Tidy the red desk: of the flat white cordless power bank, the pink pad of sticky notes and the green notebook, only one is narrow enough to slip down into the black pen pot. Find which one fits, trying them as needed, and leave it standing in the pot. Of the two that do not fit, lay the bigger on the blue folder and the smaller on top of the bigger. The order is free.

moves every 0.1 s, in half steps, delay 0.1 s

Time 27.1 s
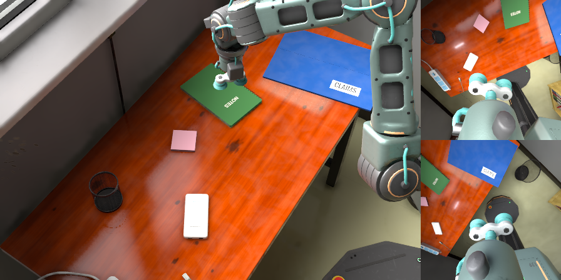C555 R611751517500600500596500526040e677681481 L513755468500600500597500526040e582673447

hold
R516500503500502500500 L499512508500498500500
R540500507500506500500 L499532523500494500500
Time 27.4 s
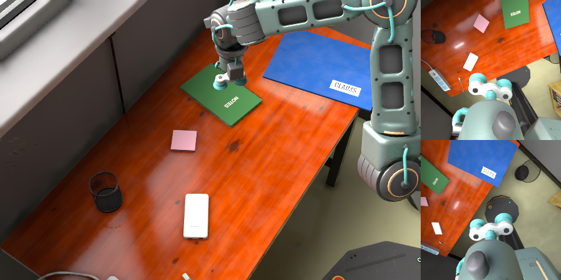C555 R611751517500600500596500526040e677681481 L513755468500600500596500526040e582673447

R567500513500512500500 L500556540500488500500
R591500519500516500500 L500576552500484500500
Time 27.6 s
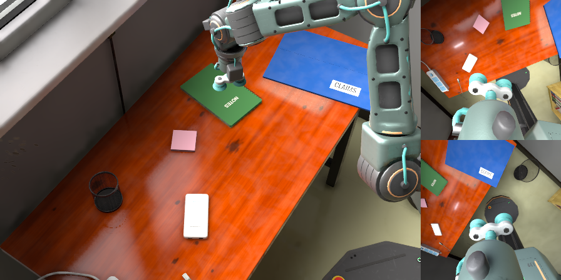C555 R616751517500600500597500524040e680680482 L512760471500600500596500529040e581674449

R605500521500518500500 L499588561500482500500
R609498521500518500500 L499592563500482500500
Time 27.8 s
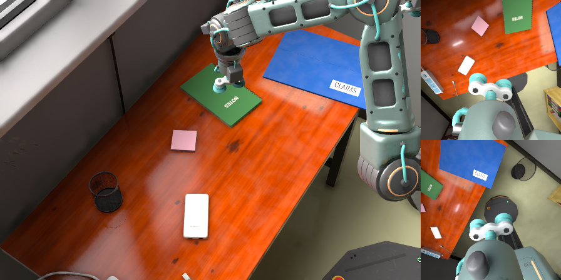C555 R626751520500600500598500518040e689678484 L512768476500600500594500535040e578677453

R609498521500518500500 L499592563501480503500
R610498519500518500500 L498594565501480503500
